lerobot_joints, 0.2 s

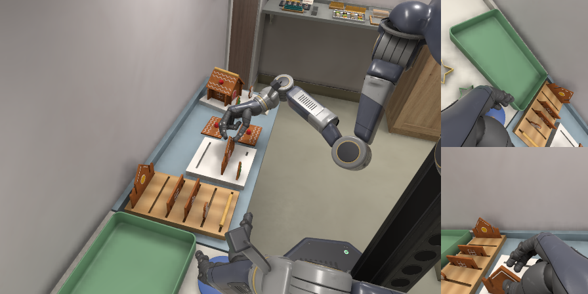R joints -59 38 100 107 26 -86 -20, 501 -125 109, 20 76 -62, 98 -18 10, 18, tips 15 30 125, 24 64 125, 6 63 125, -10 40 66, -21 39 60. L joints 85 72 -78 91 105 -68 68, 490 315 225, 13 -92 -37, -66 -36 66, 96, tips 15 12 123, 21 -106 124, 4 -106 125, -13 -107 122, -28 -104 102. Torso joints 575. Base. Camera 492 633 722, 4 -75 -66, -99 -10 5
{"right_j1.pos": -58.7, "right_j2.pos": 37.8, "right_j3.pos": 99.6, "right_j4.pos": 106.6, "right_j5.pos": 25.9, "right_j6.pos": -86.3, "right_j7.pos": -20.2, "right_grip.pos": 19, "right_thumb_x.pos": 15.4, "right_thumb_y.pos": 30.2, "right_thumb_z.pos": 125.0, "right_index_x.pos": 23.8, "right_index_y.pos": 63.6, "right_index_z.pos": 125.4, "right_middle_x.pos": 5.8, "right_middle_y.pos": 63.4, "right_middle_z.pos": 125.4, "right_ring_x.pos": -9.7, "right_ring_y.pos": 40.3, "right_ring_z.pos": 65.7, "right_little_x.pos": -21.4, "right_little_y.pos": 38.7, "right_little_z.pos": 59.6, "left_j1.pos": 85.3, "left_j2.pos": 72.4, "left_j3.pos": -77.9, "left_j4.pos": 91.2, "left_j5.pos": 104.6, "left_j6.pos": -68.4, "left_j7.pos": 68.4, "left_grip.pos": 100, "left_thumb_x.pos": 15.0, "left_thumb_y.pos": 12.0, "left_thumb_z.pos": 123.1, "left_index_x.pos": 21.1, "left_index_y.pos": -105.7, "left_index_z.pos": 124.2, "left_middle_x.pos": 4.0, "left_middle_y.pos": -106.2, "left_middle_z.pos": 125.3, "left_ring_x.pos": -12.6, "left_ring_y.pos": -106.9, "left_ring_z.pos": 121.6, "left_little_x.pos": -28.2, "left_little_y.pos": -104.4, "left_little_z.pos": 102.2, "t1.pos": 575.5, "forward.pos": 0.0, "left.pos": 0.0, "turn_left.pos": 0.0}

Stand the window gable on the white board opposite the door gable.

{"right_j1.pos": -56.9, "right_j2.pos": 39.9, "right_j3.pos": 94.9, "right_j4.pos": 108.6, "right_j5.pos": 22.5, "right_j6.pos": -87.4, "right_j7.pos": -16.7, "right_grip.pos": 19, "right_thumb_x.pos": 15.5, "right_thumb_y.pos": 30.1, "right_thumb_z.pos": 124.9, "right_index_x.pos": 23.8, "right_index_y.pos": 63.8, "right_index_z.pos": 125.4, "right_middle_x.pos": 5.8, "right_middle_y.pos": 63.6, "right_middle_z.pos": 125.4, "right_ring_x.pos": -9.8, "right_ring_y.pos": 40.4, "right_ring_z.pos": 65.6, "right_little_x.pos": -21.2, "right_little_y.pos": 38.7, "right_little_z.pos": 59.6, "left_j1.pos": 85.3, "left_j2.pos": 72.4, "left_j3.pos": -77.9, "left_j4.pos": 91.2, "left_j5.pos": 104.6, "left_j6.pos": -68.4, "left_j7.pos": 68.4, "left_grip.pos": 100, "left_thumb_x.pos": 15.0, "left_thumb_y.pos": 12.0, "left_thumb_z.pos": 123.1, "left_index_x.pos": 21.1, "left_index_y.pos": -105.7, "left_index_z.pos": 124.2, "left_middle_x.pos": 4.0, "left_middle_y.pos": -106.2, "left_middle_z.pos": 125.3, "left_ring_x.pos": -12.6, "left_ring_y.pos": -106.9, "left_ring_z.pos": 121.6, "left_little_x.pos": -28.2, "left_little_y.pos": -104.4, "left_little_z.pos": 102.2, "t1.pos": 575.5, "forward.pos": 0.0, "left.pos": 0.0, "turn_left.pos": 0.0}
